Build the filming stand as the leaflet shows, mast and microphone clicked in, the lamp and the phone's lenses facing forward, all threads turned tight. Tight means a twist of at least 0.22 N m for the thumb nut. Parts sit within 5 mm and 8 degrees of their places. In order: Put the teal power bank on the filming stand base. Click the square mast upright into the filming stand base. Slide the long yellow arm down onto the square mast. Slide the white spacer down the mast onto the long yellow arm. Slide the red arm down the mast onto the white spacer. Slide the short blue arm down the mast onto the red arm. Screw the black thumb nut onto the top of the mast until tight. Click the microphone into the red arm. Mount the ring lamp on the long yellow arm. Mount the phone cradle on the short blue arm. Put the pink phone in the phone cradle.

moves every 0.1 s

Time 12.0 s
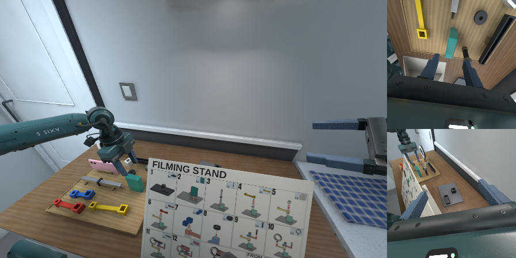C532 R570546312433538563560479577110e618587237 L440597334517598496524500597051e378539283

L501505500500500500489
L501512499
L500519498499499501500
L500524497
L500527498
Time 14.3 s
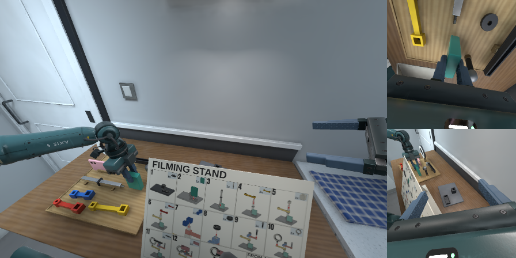C532 R570546312433538563560479577110e618587237 L440608333516599495523501597022e378542283

L501456500
L501456500
L503455501e502488502
L509456501e505486507
L521459501501501500500e510485514
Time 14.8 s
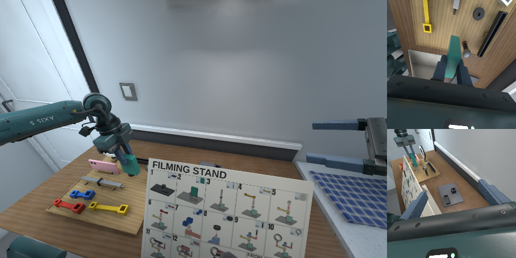C532 R570546312433538563560479577110e618588237 L442584333516599495523501597022e379537284

L534466502503502501500
L547477504508502503500
L556487505514501503500
L560494506517501503500
L561495506517501501500e537481530
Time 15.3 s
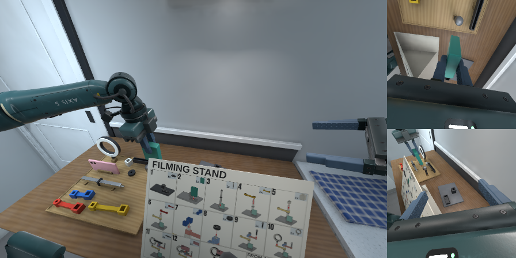C532 R570546312433538563560479577110e618588237 L467573335511599514526484595022e392528299

L562496504512502498500e542482529
L562496502506503497500
L562498502499504496500
L562498501493504496500
L562498499487505497500
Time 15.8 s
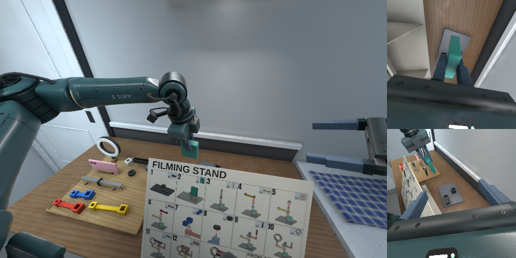C532 R570546312433538563560479577110e618588237 L500572336516597519530477592022e417522314

L561498497484506499500
L557502497484506500500
L552508498488505501500
L541519500493504501500
L530528500
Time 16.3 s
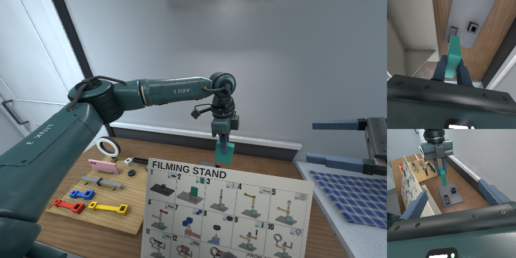C532 R570546312433538563560479577110e618588237 L529575335515599493539500592022e448526320

L516533501
L507534501500500499500
L502534501
L500533500
L499532500
